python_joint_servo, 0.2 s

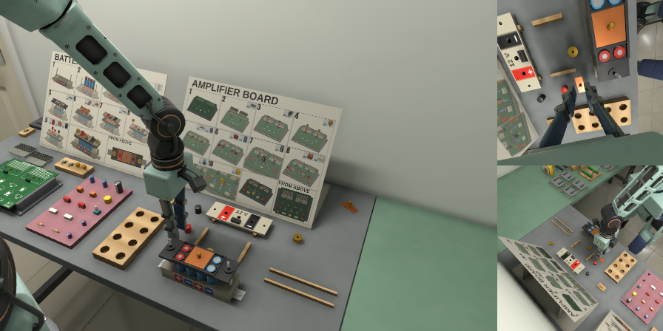R joints -55 42 -36 120 46 33 54, 406 177 57, 0 0 -100, -93 -37 0, 22. Torso joints 395. Base. Camera 81 -350 675, 58 55 -59, 70 -72 2
arm.servo_j([-0.960, 0.732, -0.622, 2.088, 0.807, 0.574, 0.945])
arm.gripper.move(0.022)
torso.move(0.395)
base.move(0.000, 0.000, 0.000)

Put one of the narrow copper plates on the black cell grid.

arm.servo_j([-0.930, 0.766, -0.577, 2.080, 0.836, 0.539, 0.908])
